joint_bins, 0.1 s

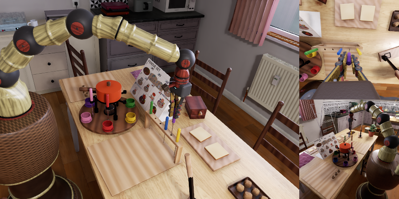R joints 52 44 14 52 0 70 -37, 509 -611 273, 0 0 -100, -25 -97 0, 12. Torso joints 249. Base. Camera -231 -1028 927, 65 50 -57, 65 -75 7

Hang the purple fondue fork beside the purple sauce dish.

128 127 126 127 128 132 128 0 128 128 128 128
